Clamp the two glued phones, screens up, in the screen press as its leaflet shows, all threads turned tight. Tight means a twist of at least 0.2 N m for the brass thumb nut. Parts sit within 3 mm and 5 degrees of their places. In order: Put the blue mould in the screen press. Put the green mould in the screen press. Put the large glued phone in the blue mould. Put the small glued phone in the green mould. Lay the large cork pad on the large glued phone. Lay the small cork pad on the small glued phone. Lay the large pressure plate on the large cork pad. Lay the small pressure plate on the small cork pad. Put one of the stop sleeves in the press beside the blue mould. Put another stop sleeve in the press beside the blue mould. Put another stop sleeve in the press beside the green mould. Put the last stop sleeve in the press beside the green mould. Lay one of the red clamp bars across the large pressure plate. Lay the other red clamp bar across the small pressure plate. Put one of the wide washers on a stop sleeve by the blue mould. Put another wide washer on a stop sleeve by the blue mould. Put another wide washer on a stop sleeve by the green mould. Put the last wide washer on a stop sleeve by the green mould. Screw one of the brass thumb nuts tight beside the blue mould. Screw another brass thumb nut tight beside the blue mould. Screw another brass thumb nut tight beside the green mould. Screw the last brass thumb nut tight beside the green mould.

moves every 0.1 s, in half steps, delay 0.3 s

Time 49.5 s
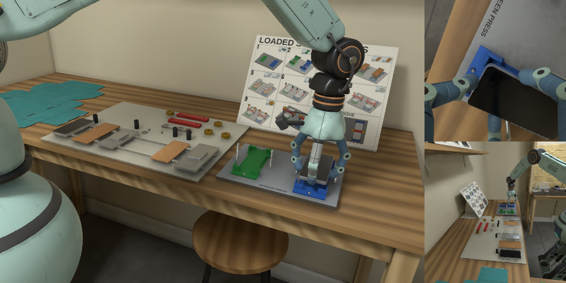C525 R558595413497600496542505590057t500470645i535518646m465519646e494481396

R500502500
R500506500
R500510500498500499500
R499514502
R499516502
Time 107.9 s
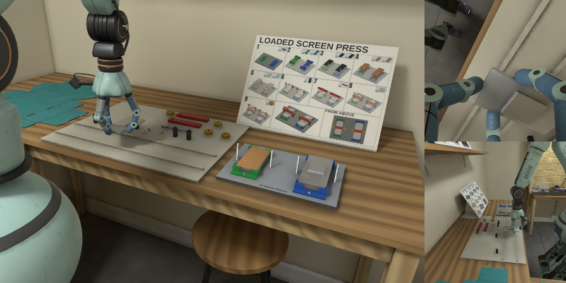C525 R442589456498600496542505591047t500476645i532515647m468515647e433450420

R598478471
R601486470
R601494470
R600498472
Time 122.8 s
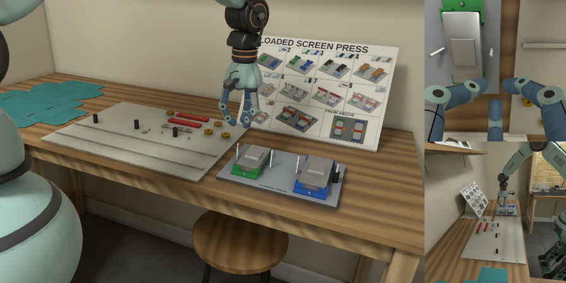C525 R518580453501600500444500583022t500481647i516509647m484510646e468461412

R413520554502522501500
R412528553502522501500
R417532549501522503500
R425534545501522503500
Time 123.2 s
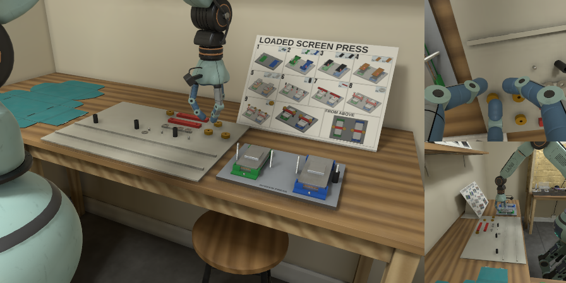C525 R499582465501600500458500591022t500481647i516509647m484510646e459459417

R437532539500522500500
R451524529500522500500
R467516519502518501500
hold
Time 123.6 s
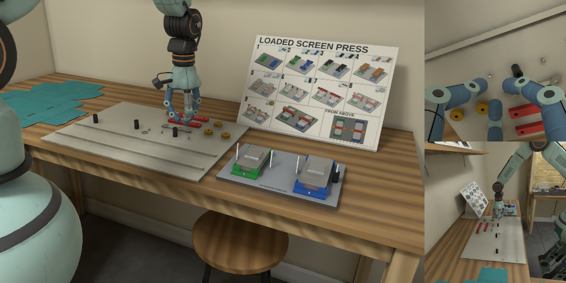C525 R482589476500600500474500597022t500481647i516509647m484510646e452461425

R499502502
hold
hold
R500512500
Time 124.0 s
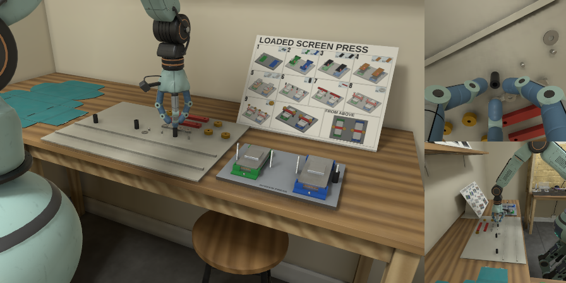C525 R476592479500600500484500599022t500481647i516509647m484510646e450464429

R501526498
R501528498
R500522500
R500512500
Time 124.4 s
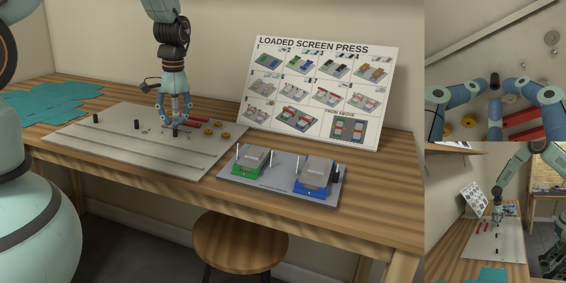C525 R476594479500600500484500599022t500481647i516509647m484510646e450464429

hold
R500500500
Rt500505500i496497500m504498500
hold
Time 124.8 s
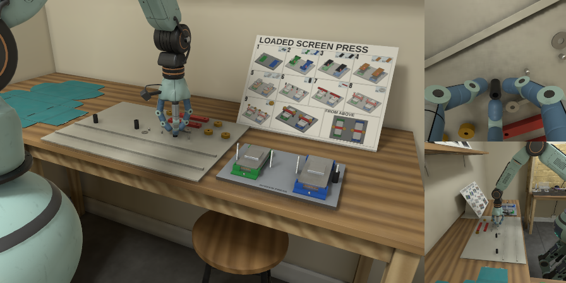C525 R476598479500600500483500599022t500481647i516509647m484510646e451467431

Rt500505500i495497500m504498500
Rt500505500i495498500m504497500
Rt500505500i495498500m504497500
Rt500501500i499500500m502499500
Rt500503498i495497497m504497497
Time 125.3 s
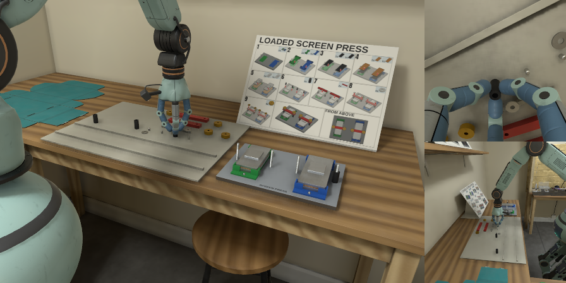C525 R476598479500600500483500599013t500486647i512507647m487508647e451467431

Rt500506496i491494494m509495495
R500492500i492495495m507496496
R500476500t500504498i494497497m506497497
R500460500
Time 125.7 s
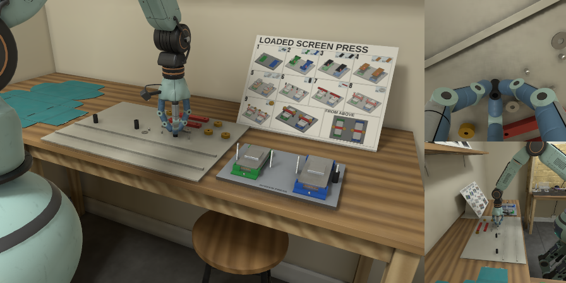C525 R476598479500600500483500599010t500487647i511506647m488507647e451467431

R500452500
R500460500
R500480500
hold
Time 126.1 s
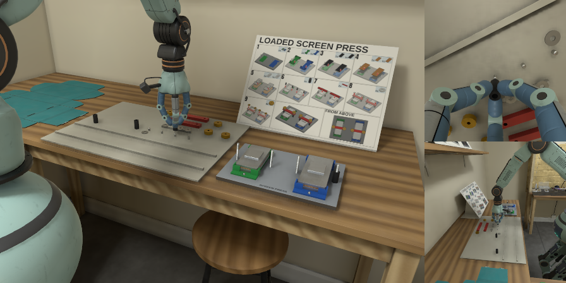C525 R476592479500600500483500599009t500488646i511505647m488507647e450464429

hold
hold
R526490484
R553478466500502500500
R574470454
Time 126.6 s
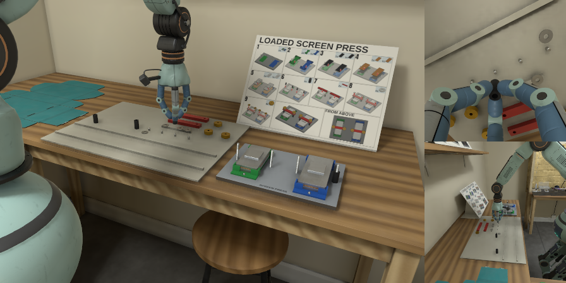C525 R476588479500600500483500599009t500488646i511505647m488507647e449461427

R584468446500502500500
R588472444500504500500
R590476444
R592486442498502499500
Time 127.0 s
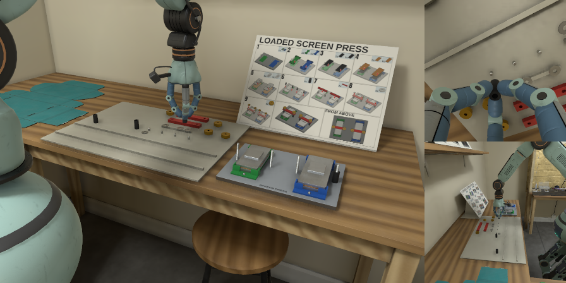C525 R486584473500600501484500599009t500488646i511505647m488507647e453459422

R592492442499502497500
R592498442499502497500
R593498440i494498497
R593500440500504500500
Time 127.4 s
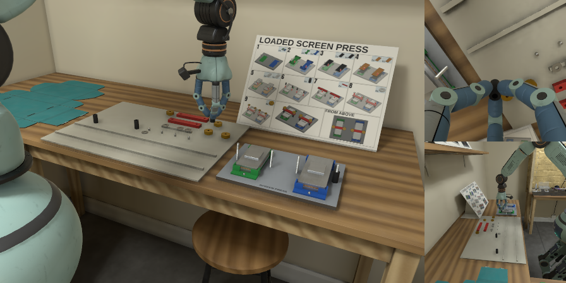C525 R505579460500600501486499599009t500488646i511505647m488507647e460457415

R592500442
R592500442499502497500
R593500440499502497500
R587502446
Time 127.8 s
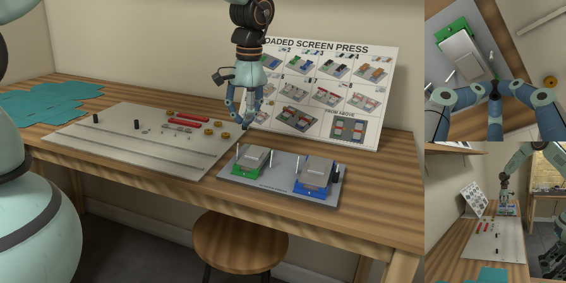C525 R525578447500600501488499599009t500488646i510506647m488507647e470460409

R575504452498502499500
R558510462499504497500
R539516476
R520512489
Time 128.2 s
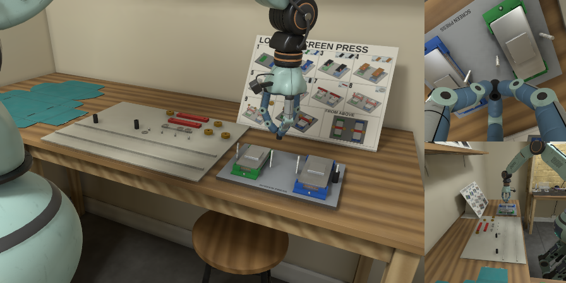C525 R544578434500600501490499599009t500488646i510506647m488507647e480466403

hold
hold
hold
hold
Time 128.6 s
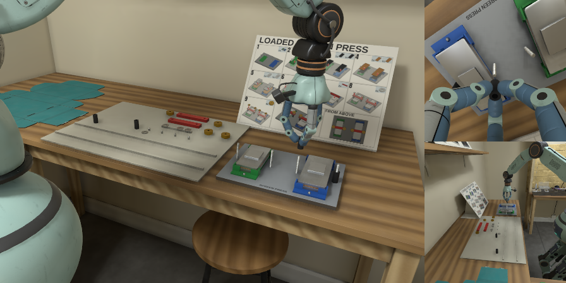C525 R553581429501600501491499600009t500488646i510506647m488507647e485471400

R498504499
R497510498
R497516498
R498522499
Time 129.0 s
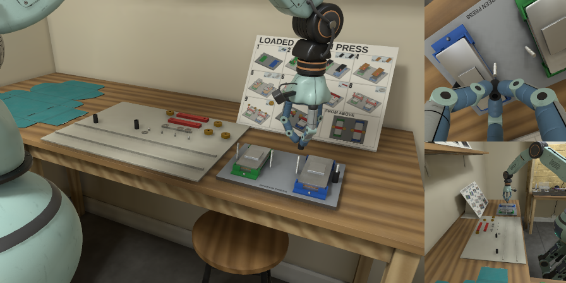C525 R553581429502600501491499600009t500488646i510506647m488507647e485471401

R500530500
R500538500
R500540500
R500542500
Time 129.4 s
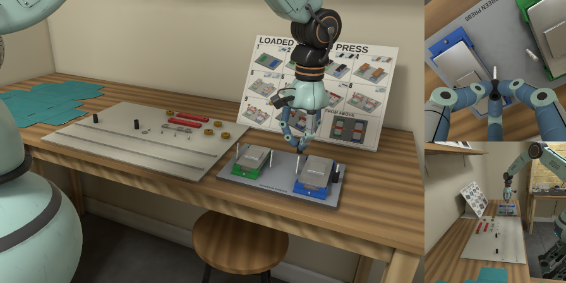C525 R553584428502600501491499600009t500488646i510506647m488507647e486472401

R499534502
R499526502
R500514500
Ri495497497m507497496
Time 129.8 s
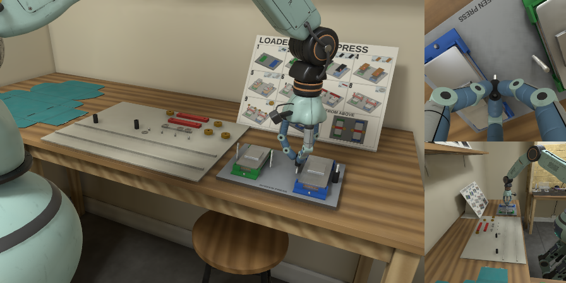C525 R553593428502600501491499600009t500488646i510506647m488507647e489477402

R500500500
hold
Rt500503498i496498498m505497497
Rt500501499i498500499m501499499
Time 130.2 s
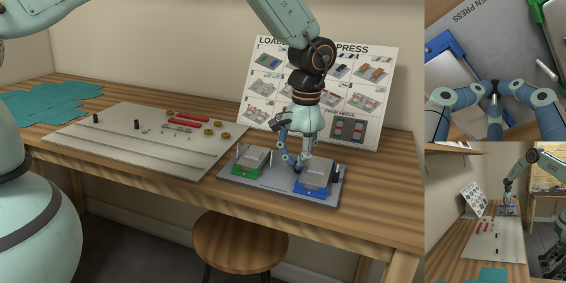C525 R553596428502600501491499600009t500488646i510506647m488507647e490479403

Rt500499500i501501500m499500500
Rt500497500i503502500m497502500
Rt500496500i503502500m497502500
hold
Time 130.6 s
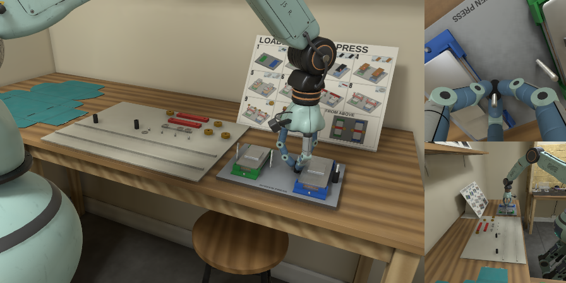C525 R553596428502600501491499600010t500487646i511506647m488507646e490479403

Ri502501500
hold
R500496500i501501500
R500470500
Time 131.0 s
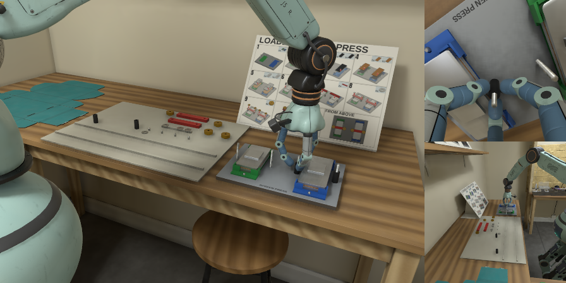C525 R553596428502600501491499600017t500484646i514508647m485509646e490479403

R498444499t500498500i502501500m499500500
R491430503502506501500
R479434512502512501500i501501500
R453458528500518500500
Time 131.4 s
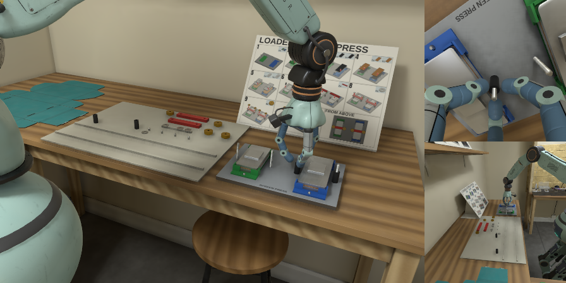C525 R553592428502600501491499600019t500483646i515509647m485509646e489477402

R429482543499522502500
R413496552499522502500
R406498554500522500500
R404500555500522500500
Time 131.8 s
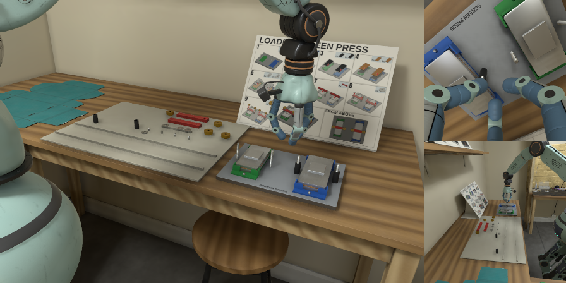C525 R545581433502600501502498600022t500481646i516509647m484509646e482468402

R401500558501522503500
R405500556501520503500
R405500556501520503500
R402500556501522503500
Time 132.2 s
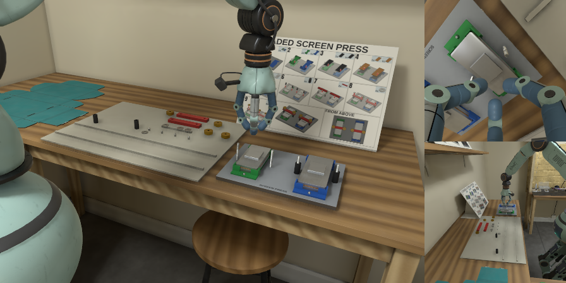C525 R525581445502600501519499598022t500481646i516510647m484509646e471460408

R402500556501522503500
R404500555499522502500
R404500557500522500500
R402502556502522501500
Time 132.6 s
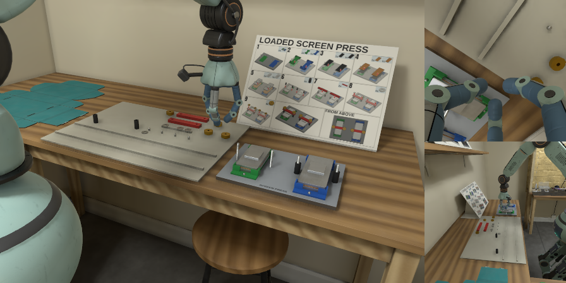C525 R504581457501600500534499594022t500481646i516510647m484509646e461457413

R402504556501522503500
R404508555501522503500
R405516556501522503500
R406524554501522503500
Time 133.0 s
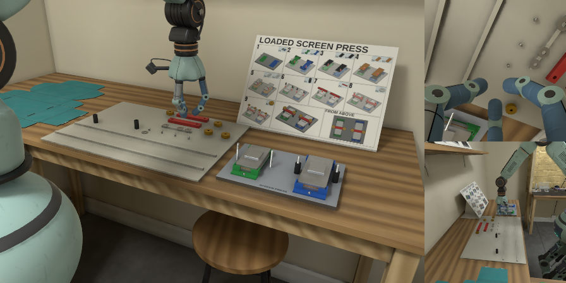C525 R483581469502600500549499587022t500481646i516510647m484509646e451455419

R406530554502522501500
R414532550502522501500
R423532544501522503500
R436530536501522503500
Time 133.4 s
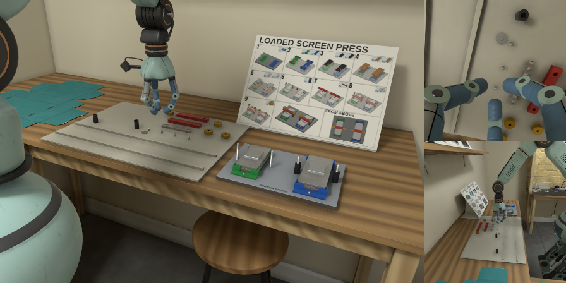C525 R463585482501600499563500578022t500481646i516510647m484509646e443458426

R455522527502520501500
R475510514502512501500
hold
R500500500
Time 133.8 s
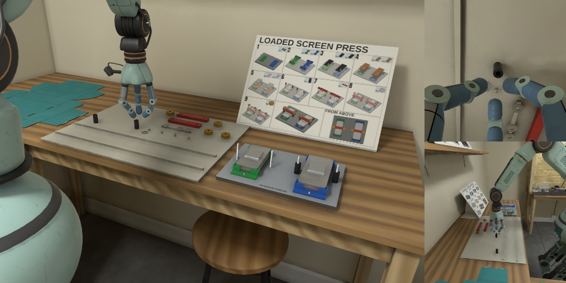C525 R448591491500600499575500567022t500481646i516510647m484509646e436464434

hold
R500502500
R500514500
R503524499
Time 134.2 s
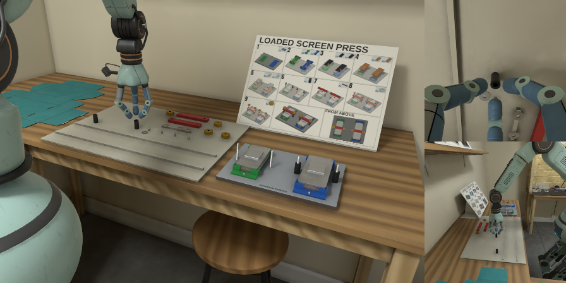C525 R446592492500600500577500564022t500481646i516510647m484509646e434465435

R502526501
R500522500
R500514500
R500504500
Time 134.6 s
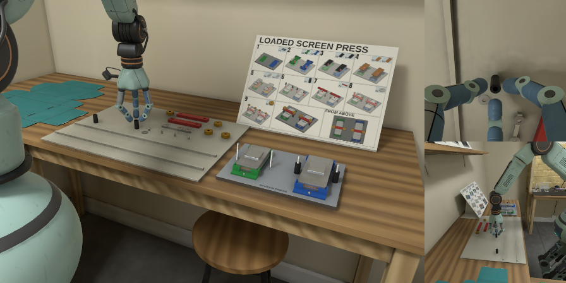C525 R446595492500600500577500564022t500481646i516510647m484509646e435466436

hold
Rt500504500i496497500m504498500
hold
Rt500504500i496497500
Rt500504500i495497500m504498500
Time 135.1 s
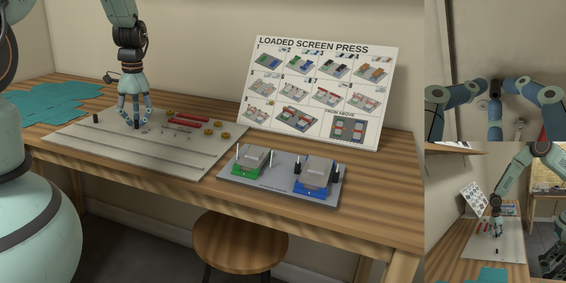C525 R446598492500600500577500564022t500481646i516510647m484509646e435468438

Rt500504500i495498500m504498500
Rt500504500i497499500m504498500
Rt500502499i496498498m503498498
Rt500505497i492495495m507496495
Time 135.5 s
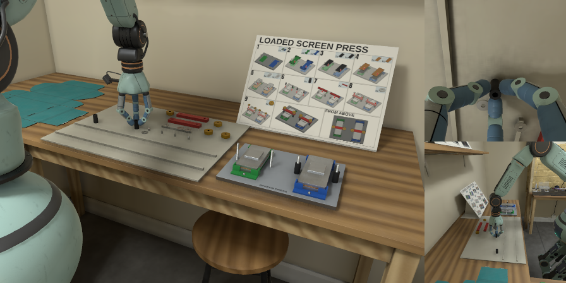C525 R446598492500600500577500564013t500485646i512507647m488507646e435468438

R500498500t500506496i491494494m508495494
R500484500
R500468500m508496496
R500456500m507497497
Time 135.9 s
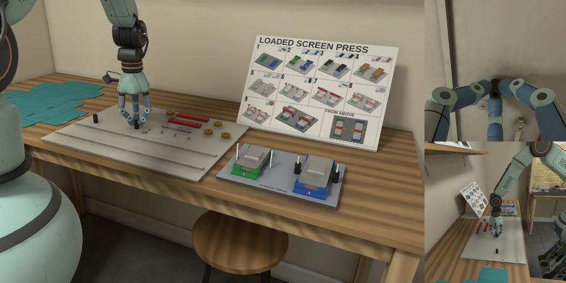C525 R446598492500600500577500564010t500487647i511506647m489506647e435468438

R500454500i492496496
R500468500
hold
hold
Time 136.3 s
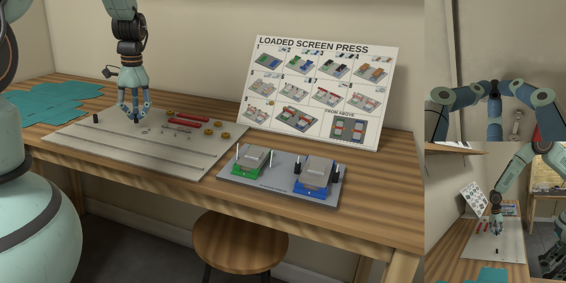C525 R446592492500600500577500564009t500487646i511506646m489506646e435465435

R500500500
R504498498
R525490486500502500500
R549482471
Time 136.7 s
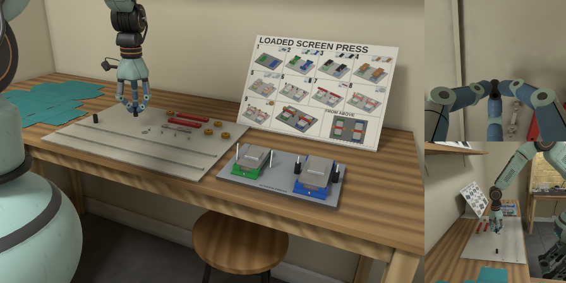C525 R446588492500600500577500564009t500487646i510506647m489506646e434462433

R570476459500502500500
R581472454
R584474449500502500500
R587476448t500505498i492494495m508497496
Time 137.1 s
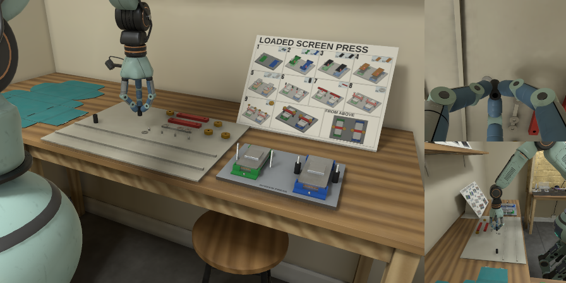C525 R451586489500600500577500563009t500487646i510506647m489506646e436460431

R587482448498502499500
R590488448499502497500
R587494448501502498500
R588498447500502500500
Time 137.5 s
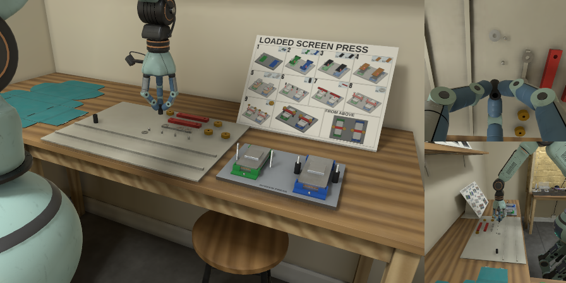C525 R468580478499600501578500562009t500487646i510506647m489506646e444455423

R588500447498502499500
R591500446498502499500
R587500448
R589500450501502498500
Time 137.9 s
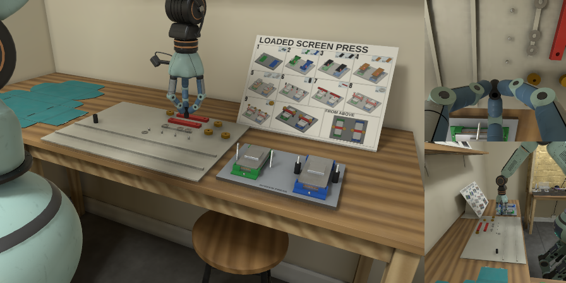C525 R487579466499600501579500561009t500487646i511505646m489506646e452454417

R591500446499504497500
R587500448
R588500447500502500500
R587500448500502500500
